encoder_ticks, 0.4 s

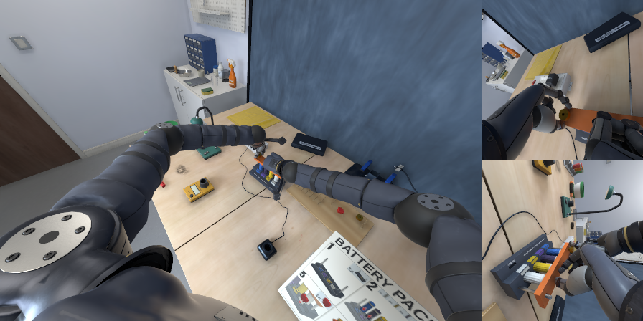R joints 79 -2 -115 63 30 -24 19, 647 146 114, 67 -8 -74, 12 99 1, 1, tips 15 35 124, 16 59 125, 6 44 74, -10 40 66, -21 39 59. L joints 74 35 -93 72 45 -58 71, 688 245 117, 0 0 -100, -96 -29 0, 4, tips -1 -33 124, 31 -60 125, 7 -45 70, -10 -42 62, -22 -40 56. Torso joints 714. Base. Head 29 46. Camera 119 38 687, 61 33 -71, 48 -88 0
2951,2021,738,2767,2389,1775,2263,1,15,35,124,16,59,125,6,44,74,-10,40,66,-21,39,59,2891,2448,992,2869,2562,1394,2853,4,-1,-33,124,31,-60,125,7,-45,70,-10,-42,62,-22,-40,56,714,0,0,2048,2373,2568

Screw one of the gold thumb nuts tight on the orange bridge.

2947,2015,728,2753,2402,1784,2257,3,16,33,125,16,59,126,6,44,75,-10,40,66,-21,39,60,2890,2445,992,2862,2564,1396,2849,15,17,-27,125,15,-67,125,7,-45,69,-10,-42,62,-21,-41,55,714,0,0,2048,2373,2568
